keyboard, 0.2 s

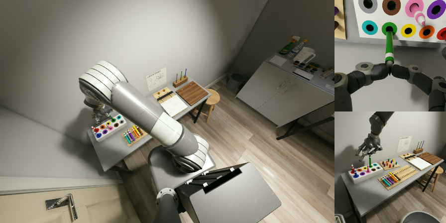R -489 775 467, -24 94 25, -76 -3 -65, 3, tips 0 -15 159, 30 94 176, 0 11 161, -30 95 176. Base. Camera 1704, 0 85 53, 100 0 0

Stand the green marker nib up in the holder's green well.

> d1 f5 x3
